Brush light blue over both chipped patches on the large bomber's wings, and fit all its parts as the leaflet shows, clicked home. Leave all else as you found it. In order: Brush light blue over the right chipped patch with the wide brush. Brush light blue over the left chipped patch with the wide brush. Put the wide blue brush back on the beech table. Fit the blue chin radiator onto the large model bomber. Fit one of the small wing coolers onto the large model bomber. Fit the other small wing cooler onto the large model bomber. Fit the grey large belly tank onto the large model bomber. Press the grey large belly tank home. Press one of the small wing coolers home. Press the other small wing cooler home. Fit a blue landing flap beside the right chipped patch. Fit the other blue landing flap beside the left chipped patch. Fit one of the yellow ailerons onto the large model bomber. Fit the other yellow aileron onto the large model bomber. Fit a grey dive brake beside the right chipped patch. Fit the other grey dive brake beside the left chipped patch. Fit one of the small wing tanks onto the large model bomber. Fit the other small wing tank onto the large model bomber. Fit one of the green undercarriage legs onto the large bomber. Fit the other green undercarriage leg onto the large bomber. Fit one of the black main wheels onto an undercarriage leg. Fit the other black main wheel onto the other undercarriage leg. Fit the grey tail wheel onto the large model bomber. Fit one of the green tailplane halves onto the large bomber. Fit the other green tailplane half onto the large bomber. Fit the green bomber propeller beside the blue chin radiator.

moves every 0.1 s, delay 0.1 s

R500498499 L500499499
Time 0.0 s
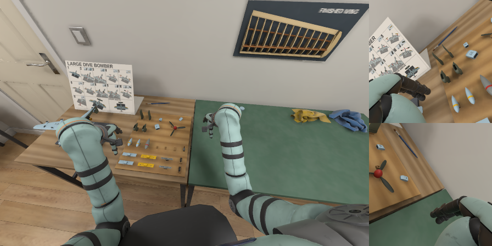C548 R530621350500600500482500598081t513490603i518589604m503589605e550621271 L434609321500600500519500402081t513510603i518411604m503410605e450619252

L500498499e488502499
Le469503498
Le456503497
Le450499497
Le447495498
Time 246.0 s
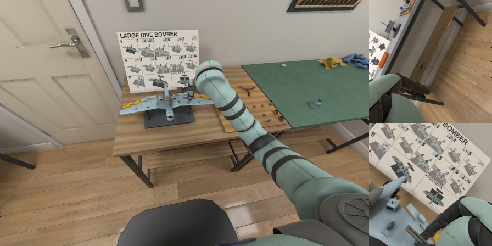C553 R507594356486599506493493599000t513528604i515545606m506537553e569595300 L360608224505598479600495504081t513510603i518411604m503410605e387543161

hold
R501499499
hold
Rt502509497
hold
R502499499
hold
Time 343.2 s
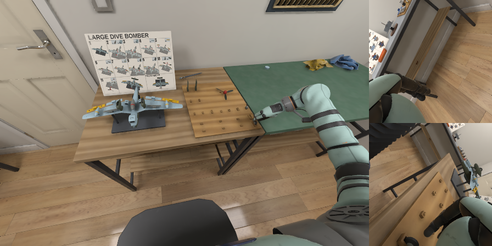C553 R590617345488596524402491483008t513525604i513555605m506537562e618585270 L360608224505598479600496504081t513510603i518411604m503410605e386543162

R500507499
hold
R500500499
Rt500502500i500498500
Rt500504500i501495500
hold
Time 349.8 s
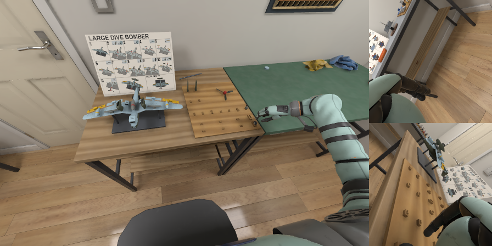C553 R591614345478595522407473524009t513524604i513555605m506536562e620589261 L360608225505598479600496504081t513510603i518411604m503410605e386543162

hold
R500489500
R500481500500499500500
R500481499501495498500
R499485499502491496500
R499489500503488495500
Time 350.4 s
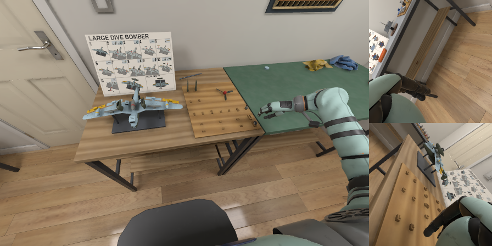C553 R591608345479595522405475519009t513524604i513555605m506536562e621586263 L360608225505598479600496504081t513510603i518411604m503410605e386543162

R499492501504486494500
R498495500504485494500
R498498500504485495500
R499506500503489496500
R499514499502493497500
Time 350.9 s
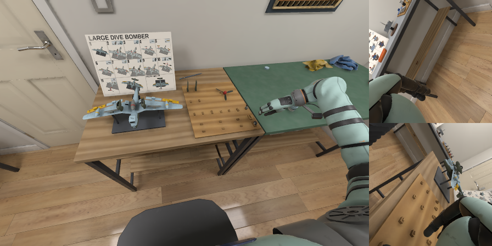C553 R591606345483596523402484492009t513524604i513555605m506536562e621581269 L360608224505598479600496504081t513510603i518411604m503410605e386543162

R499517499
R500514499
R500508499
hold
hold
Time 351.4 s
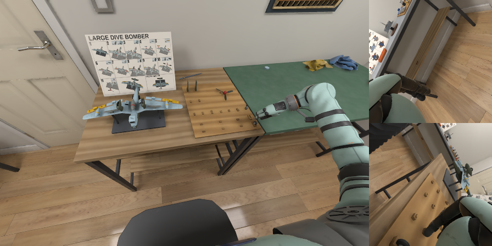C553 R590613345484596524402486487009t513524604i513555605m506536562e619584270 L360608224505598479600496504081t513510603i518411604m503410605e386543162

hold
R500504499
R500509498
R500511498501501500500
R500510499
R500507499
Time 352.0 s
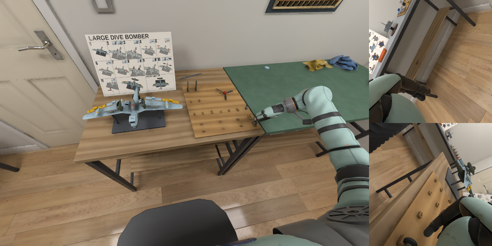C553 R590617345484596524402486488009t513524604i513555605m506536562e618586269 L360608224505598479600496504081t513510603i518411604m503410605e386543162

R499505499
R500503499
hold
R500498499
Rt500502500i500497500
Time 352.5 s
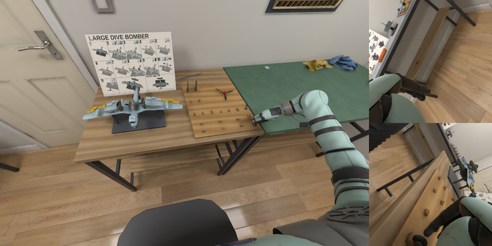C553 R590620345484596525402486488009t513524604i513555605m506536562e617588269 L360608224505598479600496504081t513510603i518411604m503410605e386543162

Rt500505500i500495500
hold
Rt500505500i501495500
Rt500505500i501495500
Ri501495500
Rt500505500i501495500
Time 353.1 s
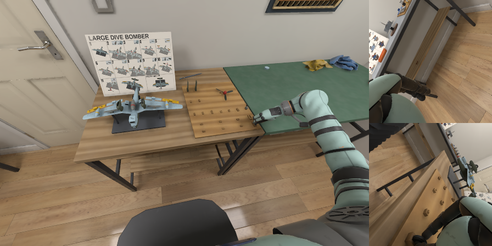C553 R590620345484596525402487488000t513530605i514549606m506536562e617588269 L360608224505598479600496504081t513510603i518411604m503410605e386543162

Rt500501499i500497499
Rt500505498i500494498m499500499
Rt501509497i501491496m500500497
Rt501511496i502490496
R500496499m500500497
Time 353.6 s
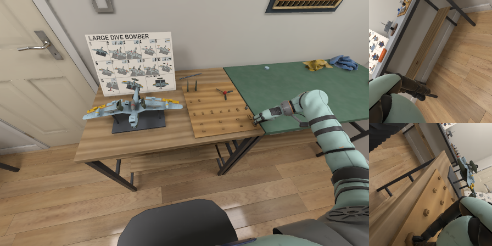C553 R590620345484596525402487488000t513531604i514546605m505536561e617588269 L360608224505598479600496504081t513510603i518411604m503410605e386543162

R500494499t501511496i502490496m500500497
R500491499
R500489499m500500497e501498502
R500487499e502497502
R500486499e503495502
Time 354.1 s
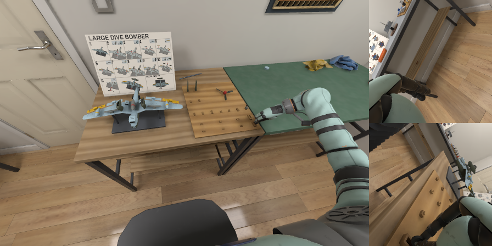C553 R590617345484596525402487488000t513532604i514546605m505536557e618587269 L360608224505598479600496504081t513510603i518411604m503410605e386543162

R500490499m500500498
R500495499
hold
Rt502510497m500501498
R499498499
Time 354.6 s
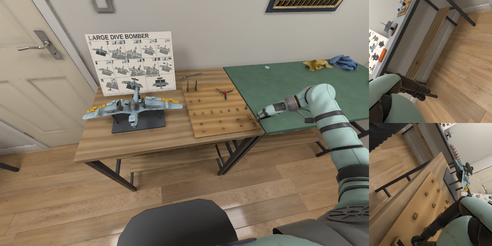C553 R590614345484596525402487488000t513532604i514546605m505536554e619585269 L360608224505598479600496504081t513510603i518411604m503410605e386543162

R490495499
R479492498
R469490498
R460487498500499499500
R455485498
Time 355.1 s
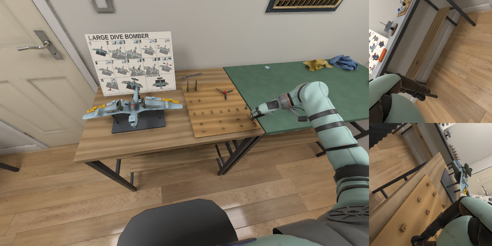C553 R580611345485596524402487488000t513532604i514546605m505537553e618586270 L360608224505598479600496504081t513510603i518411604m503410605e386543162

R452484498
R451484497e488505515
R451484497e486504518
R451484498500500500500e485502520
R451484498e483500523
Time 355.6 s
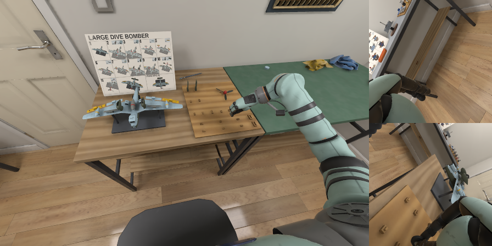C553 R553603344486596524401489488000t513532604i514546605m505537553e613587277 L360608224505598479600496504081t513510603i518411604m503410605e386543162

R451484498e480499524
R451484498501499500500e478499525
R451484497e475498526
R451484497e472497527
R451483498500500500500e469495527
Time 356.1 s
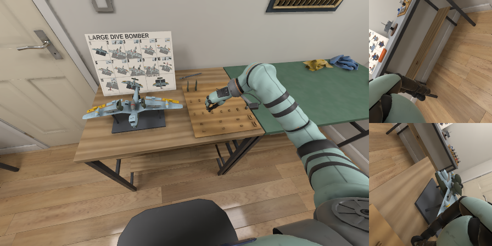C553 R526595343487596525401490487000t513532604i514545605m505537553e602586291 L360608224505598479600496504081t513510603i518411604m503410605e386543162

R451484498
R451484498
R451484498
R451484498501500500500
R451484498e457490519
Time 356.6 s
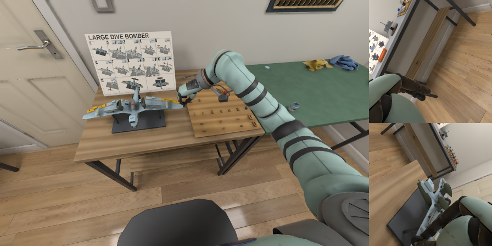C553 R499587342488596524401491487000t513532604i514545605m505537553e584582305 L360608224505598479600496504081t513510603i518411604m503410605e387543162

R452484498500499500500e456490516
R452484498e456487513
R451484498501500500500e455485511
R451484498t503511496e455483508
R452484498501500500500e455482505
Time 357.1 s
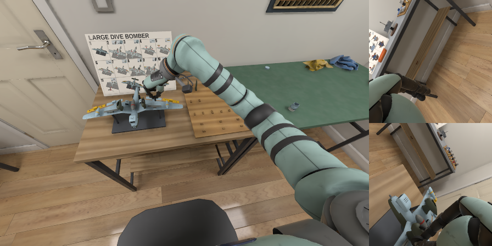C553 R471579341489596524401492486000t513532604i514545605m505537553e561574313 L360608224505598479600495504081t513510603i518411604m503410605e387543162

R452484498e454480501
R451485498e453479498
R452486498501500500500e456474496
R456494498e462475495
R463502499
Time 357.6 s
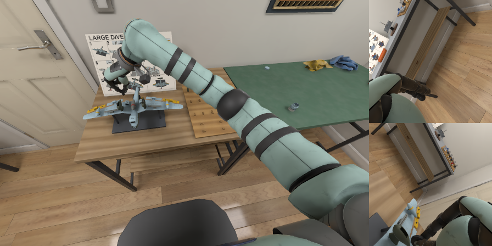C553 R445573341490597524401493485000t514532604i514546605m505537553e536562314 L360608224505598479600495504081t513510603i518411604m503410605e387543162

R479514500
R494523499
R502524500
R503519500
R501510499
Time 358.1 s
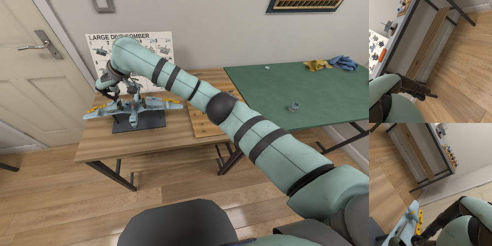C553 R437582341489596525401493486000t514532604i514546605m505537553e528563311 L360608224505598479600495504081t513510603i518411604m503410605e387543162

hold
hold
R502498499
R502498499500499500500
R503499501500497499500
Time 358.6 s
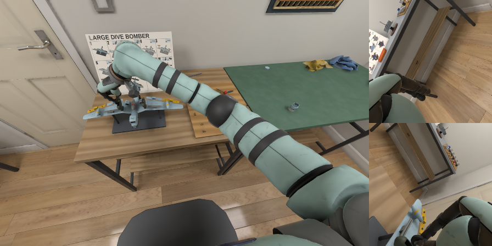C553 R437584341489596525401493485000t514532604i514546605m505537553e529565310 L360608224505598479600495504081t513510603i518411604m503410605e387543162

R503500502500495499500
R503501501500496500500
R502502500
R501502499
R501502499t500510496
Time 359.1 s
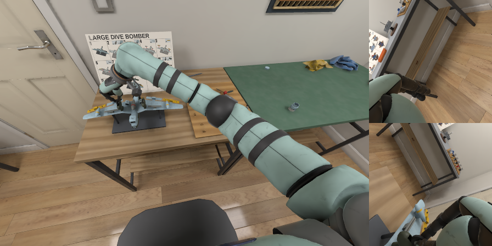C553 R437586341489596524402494480000t514532604i514546605m505537553e528565310 L360608224505598479600495504081t513510603i518411604m503410605e387543162

R502502499
R502502499
R502502499
R501502499
R501502499
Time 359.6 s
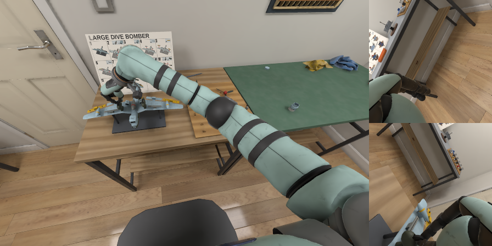C553 R437588341489596524402494480000t513532604i514546605m505537553e529566310 L360608224505598479600495504081t513510603i518411604m503410605e387543162

R502501499
R502500499
hold
R501500500
hold
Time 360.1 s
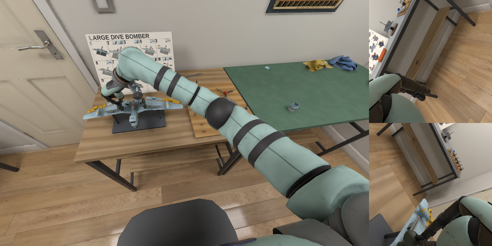C553 R437589341489596524402494480000t513533604i514546605m505537553e529566310 L360608224505598479600495504081t513510603i518411604m503410605e387543162

hold
R501499500
Rt501507498i501492497
R502498499t500503499i500497499
Rt500499500i500501500
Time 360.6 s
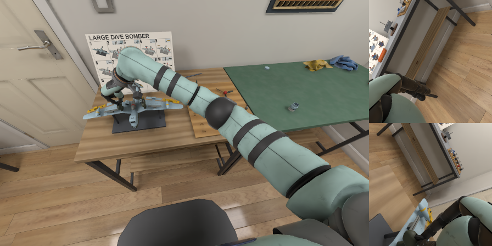C553 R437588342489596524402494480000t513532604i514546605m505537553e528566310 L360608224505598479600495504081t513510603i518411604m503410605e387543162

Rt500499500i500501500
R501499499t500498500i500502500
Rt500498500i500502500
Rt500494500i499507500m500500501
Rm500498503
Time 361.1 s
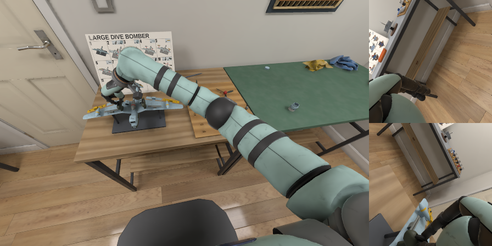C553 R437589341489596524402494480001t513530604i514549606m505537553e529566310 L360608224505598479600495504081t513510603i518411604m503410605e387543162

Ri499505500m500499506
Rm500500504
R501497499m500500503
R501495499m500500502
R502491499
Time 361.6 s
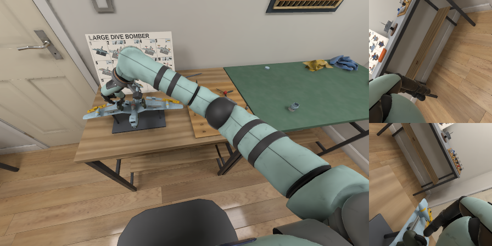C553 R437588341489596524402494480008t513525604i513555606m506536558e528566310 L360608224505598479600495504081t513510603i518411604m503410605e387543162

R502483499m500500502
R503476500t500497501i500502500m500500502
R514475502501500500500
R528479504m500500502
R541490507501500500500t500499500
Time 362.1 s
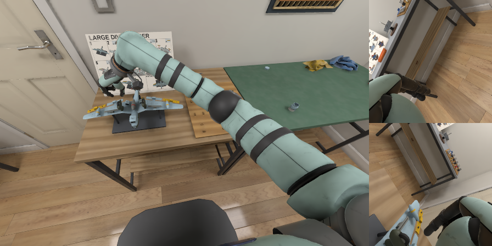C553 R441578342489596525402494480011t513522605i513556606m506536561e530562312 L360608224505598479600495504081t513510603i518411604m503410605e387543162

R550502509502500499500
R554508510m500501501
R554509509501500499500
R553510509501500499500
R553510509501500499500
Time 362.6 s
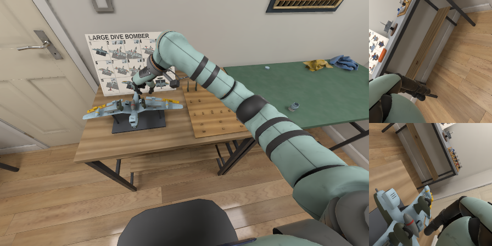C553 R467580347489595529402495480012t513522605i513557606m506537562e552568315 L360608224505598479600495503081t513510603i518411604m503410605e387543162

R554510510501500499500
R554510510501501500500
R554510509502501500500
R554510509502500499500e537510487
R554510510e534509485
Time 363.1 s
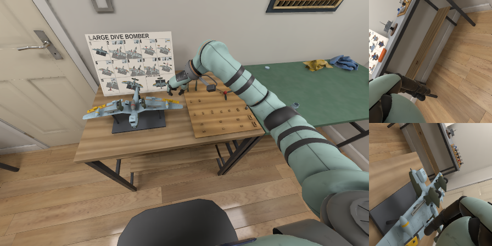C553 R496586353490594532402496481012t513522605i513557606m506537563e576574311 L360608224505598479600495503081t513510603i518411604m503410605e387543162

R554510510501500499500
R554509510502501499500
R553510509
R553510509501500499500
R553509510502500499500
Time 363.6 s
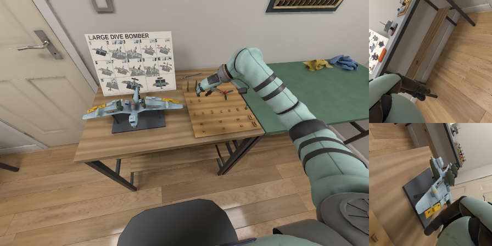C553 R525592359491593535402497481012t513522605i513557606m506537563e594577302 L360608224505598479600495504081t513510603i518411604m503410605e387543162

R552509509502501499500e520503483
R552509509502501499500e517503484
R552509509
R552509509502500499500
R552510510502501499500
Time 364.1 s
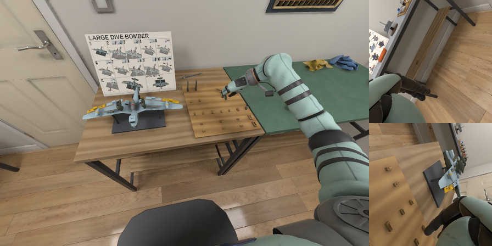C553 R554598365491592538402498482012t513522605i513557606m506537563e606578292 L360608224505598479600495504081t513510603i518411604m503410605e386543162

R552510510502501499500
R552509509
R550511508502501499500
R541518507
R530524505
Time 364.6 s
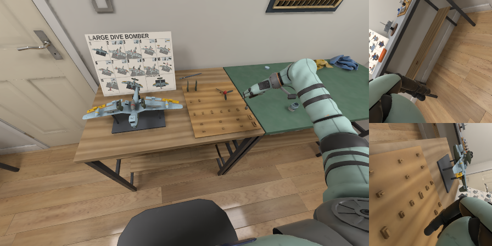C553 R581604370492591541402499483012t513522605i513557606m506537563e610577288 L360608224505598479600495504081t513510603i518411604m503410605e386543162

R516523503
R505520501
R501511499
R499502499501500499500
hold
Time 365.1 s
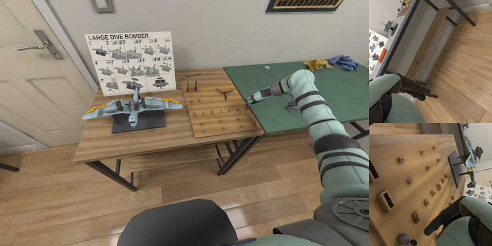C553 R588615371493591541401500483012t513522605i513557606m506537563e609580289 L360608224505598479600496504081t513510603i518411604m503410605e386543162

hold
R499505499
R498511499
R499512498
R499510498
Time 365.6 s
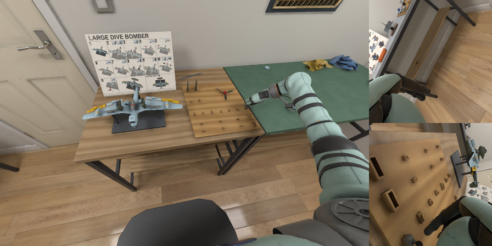C553 R587618371493591542402500483012t513522605i513557606m506537563e608581288 L360608224505598479600496504081t513510603i518411604m503410605e386543162

R500509499
R500507499
R500503499
hold
hold
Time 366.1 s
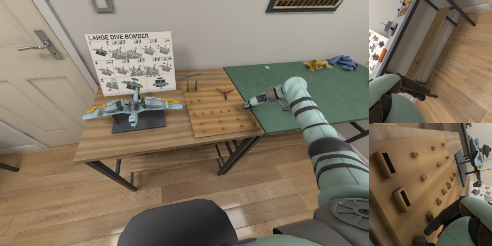C553 R587622371493591542402500483012t513522605i513557606m506537563e607583288 L360608224505598479600496504081t513510603i518411604m503410605e386543162

Rt500503500i500496500
Rt500506500i500494500
Ri500494500
Rt500505500i501494500
Rt500505500i501494500
Rt500505500i501494500
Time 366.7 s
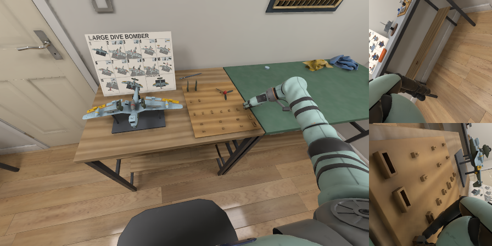C553 R587622371493591542402501483003t513528605i513550606m506537563e607583288 L360608224505598479600496504081t513510603i518411604m503410605e386543162

Rt500505500i501493500
Rt500504498i500495498
Rt501508497i501491496m500500498
Rt501511496i501490496m500500497
Ri502491496
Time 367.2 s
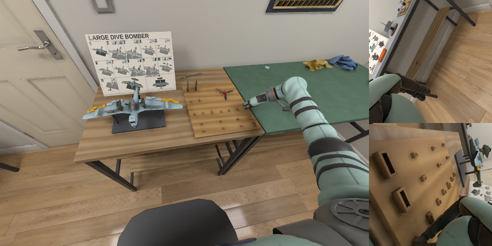C553 R587622371493591542402501483000t513529605i513546606m506537562e607583288 L360608224505598479600495504081t513510603i518411604m503410605e386543162

R500496499t501513496i502488496m500500497
R500494499m500500497
R500491499
R500489499
R500487499m500500497
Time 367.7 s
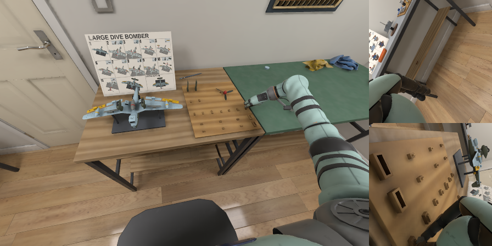C553 R587620371493591542402501483000t512531604i513547606m506537557e607582288 L360608224505598479600496504081t513510603i518411604m503410605e386543162

R500486499
R500490499
Rm500500498
hold
hold
B501502500
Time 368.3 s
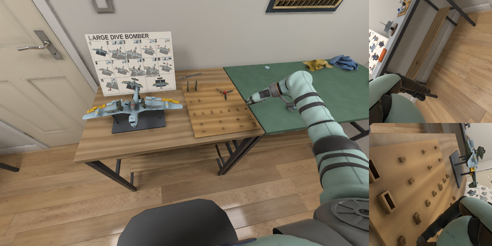C553 R587616371493591542402501483000t512531605i513547606m506537554e608581288 L360608224505598479600496504081t513510603i518411604m503410605e386543162

B505510500
B510521500
B515531500
B520540499
B523547499
